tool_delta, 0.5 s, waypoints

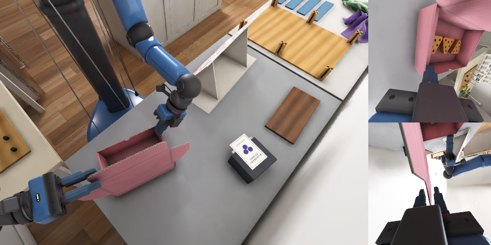R -221 486 101, 87 17 46, -46 -2 89, 24. L -95 658 313, -49 83 -25, -74 -55 -38, 0. Base. Camera 748, 0 89 46, 100 0 0

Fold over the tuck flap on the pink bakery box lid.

R501498501500500500476 L500495506501500500500 B500500500
